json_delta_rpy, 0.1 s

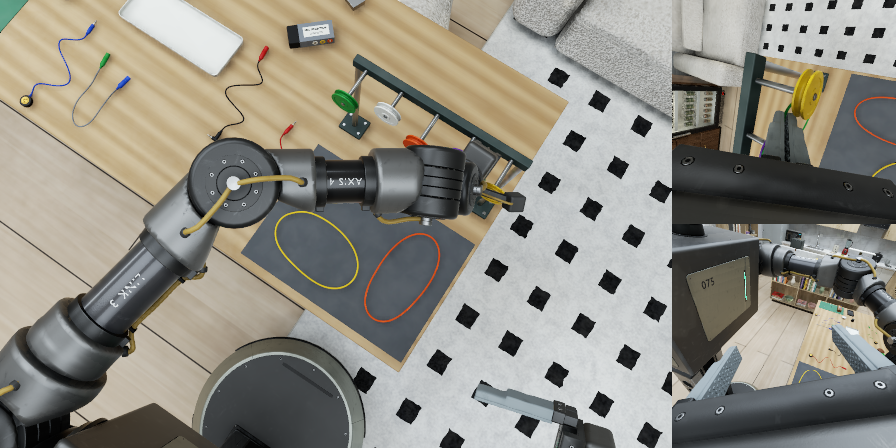R 342 -183 582, -27 92 -29, 86 36 36, 110. L 715 -57 305, 53 -19 -83, -84 2 -54, 2. Camera 367 4 1166, 16 11 -98, 54 -84 0

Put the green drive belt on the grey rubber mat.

{"left": {"grip": 0.00}}
